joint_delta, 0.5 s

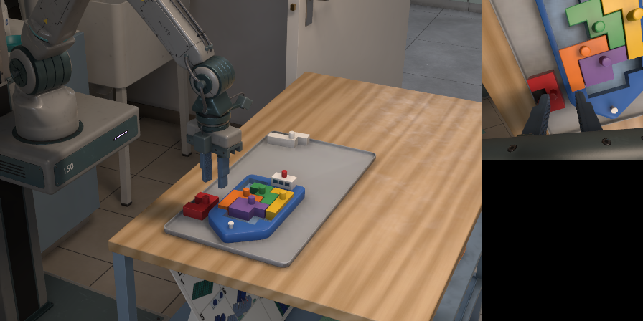R joints 15 30 12 108 -9 43 -77, 546 -46 85, 1 0 -100, 98 -20 1, 32. Torso joints 497. Base. Camera 1289 -1291 885, -43 78 -46, 88 48 0

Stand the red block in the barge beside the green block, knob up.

R508486492534510483519500 B500500500
